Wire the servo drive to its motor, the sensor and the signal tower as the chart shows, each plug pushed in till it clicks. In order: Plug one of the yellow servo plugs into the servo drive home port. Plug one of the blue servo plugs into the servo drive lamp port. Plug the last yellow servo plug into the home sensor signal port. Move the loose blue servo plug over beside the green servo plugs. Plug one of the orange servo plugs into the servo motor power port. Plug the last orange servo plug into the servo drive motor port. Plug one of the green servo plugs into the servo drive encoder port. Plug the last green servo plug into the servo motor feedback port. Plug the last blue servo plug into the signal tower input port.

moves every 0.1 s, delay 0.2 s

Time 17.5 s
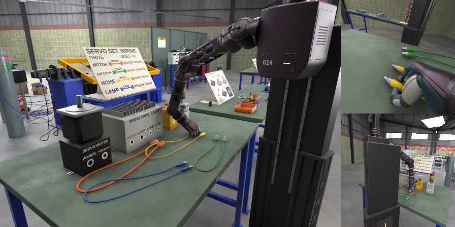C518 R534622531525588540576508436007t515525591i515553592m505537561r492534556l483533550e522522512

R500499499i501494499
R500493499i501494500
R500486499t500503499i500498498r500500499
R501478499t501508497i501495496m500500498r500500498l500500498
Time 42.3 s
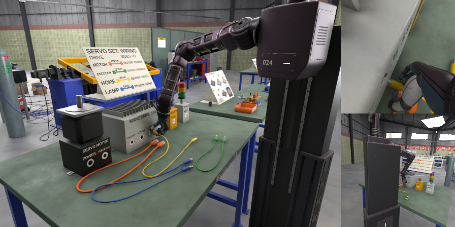C518 R476611503439575474551562560018t514518591i514560592m506537559r492534552l482533547e518506515

Rm500500502
hold
Rr500500502l501500501
Rl501500501
R501498499l500500501
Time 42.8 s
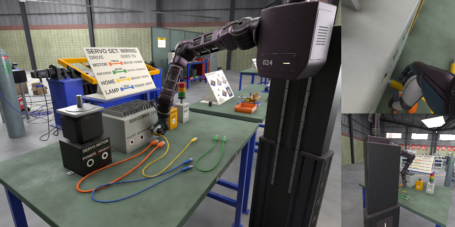C518 R476611504439575474551562560017t514519590i514560592m506537562r492534555l482533548e518506515

R502493498l500500502
R505486496
R511479492
R516475489
R519478487
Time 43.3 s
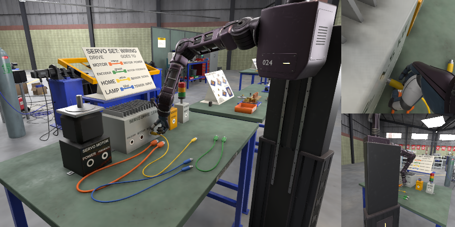C518 R477608503439575474551562560017t514519590i514560592m506537562r492534555l482533550e519504517

R518484487
R512492491
R506497495
hold
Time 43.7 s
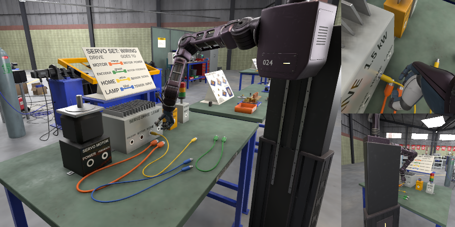C518 R484600498439575474551562560017t514519590i514560592m506537562r492534555l482533550e522498521

hold
hold
B503501500
B510504500
B521508500
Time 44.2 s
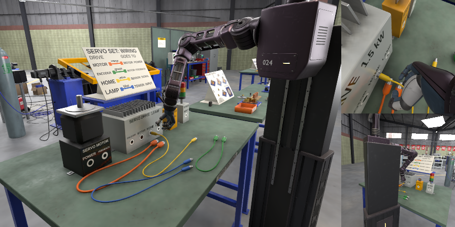C518 R484600498439575474551562560017t514519590i514560592m506537562r492534555l482533550e523498521

B532512500
B542516500
B551519499
B557521499
